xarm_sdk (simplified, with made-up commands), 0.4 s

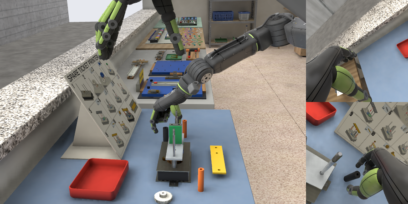R 530 -421 52, 2 0 -100, 100 -6 2, 31, tips 15 15 124, 16 78 125, 6 44 70, -10 41 61, -22 40 57. L 551 66 410, 0 0 -100, -100 0 0, 96, tips 15 12 123, 21 -106 124, 4 -106 125, -13 -107 122, -28 -104 102. Base. Camera 503 619 513, 6 -94 -33, -100 -5 -3
right.set_servo_cartesian([530.1, -420.9, 52.3, 178.8, 0.2, 86.6])
right.set_gripper_position(274)
right.move_thumb(15.3, 15.0, 124.3)
right.move_index(15.7, 78.1, 124.9)
right.move_middle(6.3, 43.9, 69.9)
right.move_ring(-10.1, 40.8, 61.1)
right.move_little(-21.9, 39.6, 56.6)
left.set_servo_cartesian([550.9, 66.3, 409.7, 179.9, 0.1, -90.0])
left.set_gripper_position(850)
left.move_thumb(15.1, 12.0, 123.1)
left.move_index(21.1, -105.7, 124.2)
left.move_middle(4.0, -106.2, 125.3)
left.move_ring(-12.6, -106.9, 121.5)
left.move_little(-28.2, -104.4, 102.2)
base.move(0.0, 0.0, 0.0)

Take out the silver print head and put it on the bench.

right.set_servo_cartesian([531.0, -421.2, 83.0, 178.8, 0.2, 86.6])
right.move_thumb(15.4, 14.7, 124.2)
right.move_index(15.7, 78.2, 124.8)
right.move_middle(6.3, 44.1, 73.7)
right.move_ring(-10.0, 40.7, 65.2)
right.move_little(-20.9, 39.7, 58.6)
left.set_servo_cartesian([551.0, 66.3, 409.7, 179.8, 0.1, -90.0])
base.move(-0.1, 0.0, 0.0)
